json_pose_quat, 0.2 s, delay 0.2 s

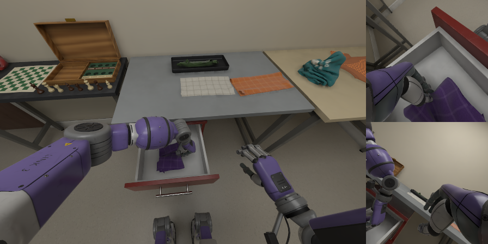R 287 -218 851, 66 14 -74, 73 15 67, 34, tips 15 22 125, 21 71 125, 4 72 125, -13 72 122. L 410 -19 620, 0 47 -88, 0 88 47, 0, tips 15 -38 125, 23 -51 126, 5 -51 126, -13 -47 122. Base. Head -5 55. Camera 170 -6 1261, 57 -5 -82, -9 -100 0
{"right": {"position": [0.287, -0.218, 0.851], "rotation": [0.227, 0.589, 0.724, 0.279], "gripper": 0.034, "thumb": [0.015, 0.022, 0.125], "index": [0.021, 0.071, 0.125], "middle": [0.004, 0.072, 0.125], "ring": [-0.013, 0.072, 0.122]}, "left": {"position": [0.410, -0.019, 0.620], "rotation": [0.001, 0.002, 0.970, 0.243], "gripper": 0.000, "thumb": [0.015, -0.038, 0.125], "index": [0.023, -0.051, 0.126], "middle": [0.005, -0.051, 0.126], "ring": [-0.013, -0.047, 0.122]}, "base": [0.000, 0.000, 0.000], "head": [-0.086, 0.958]}

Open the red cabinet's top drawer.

{"right": {"thumb": [0.015, 0.021, 0.124]}, "left": {"position": [0.410, -0.038, 0.606], "rotation": [0.003, 0.001, 0.977, 0.215], "thumb": [0.019, -0.071, 0.109], "index": [0.018, -0.030, 0.115], "middle": [0.005, -0.040, 0.120]}}
